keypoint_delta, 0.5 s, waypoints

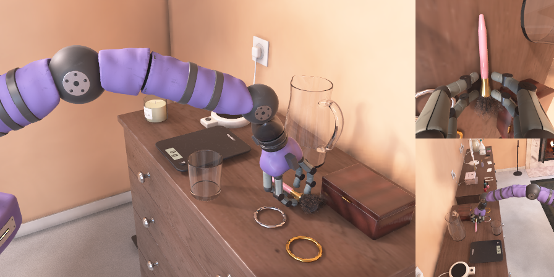R 187 567 784, 38 92 13, 79 -39 46, 21, tips 18 -18 147, 18 19 147, -18 19 147, -18 -19 147. Camera 590, -1 48 88, 100 1 0

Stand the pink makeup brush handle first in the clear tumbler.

R498504499517492509483509490t500507500i500491500m500498499r500502500
